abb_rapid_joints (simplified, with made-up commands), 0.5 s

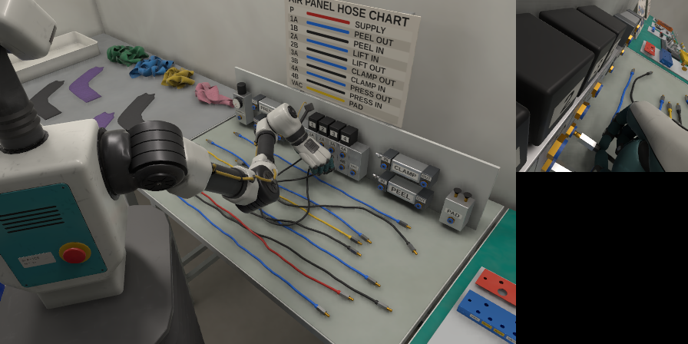R joints 26 33 62 -6 -105 127, 381 -612 30, 11 -16 -98, -80 -60 1, 0, tips 18 38 107, 19 54 108, 7 46 62, -10 43 56, -22 42 50. Torso joints 358. Base. Camera -573 -279 854, 77 -11 -63, -19 -98 -7
MoveAbsJ [25.7,33.4,62.0,-6.2,-104.8,126.8], v10, fine, tool0;
g_MoveTo 0.0;
Set_thumb [17.5,38.5,106.8];
Set_index [18.8,53.6,108.4];
Set_middle [6.6,45.6,62.1];
Set_ring [-10.1,43.0,55.6];
Set_little [-22.0,42.2,50.5];
Set_torso [358.1];
Set_base [0.0,0.0,0.0];

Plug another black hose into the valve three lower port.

MoveAbsJ [27.1,33.6,59.8,-6.7,-103.5,126.2], v20, fine, tool0;
Set_thumb [21.5,63.6,87.7];
Set_index [24.8,30.5,89.4];
Set_middle [6.6,45.7,62.2];
Set_ring [-10.6,42.6,55.1];
Set_little [-21.2,41.5,51.2];
Set_base [0.0,-0.1,0.0];
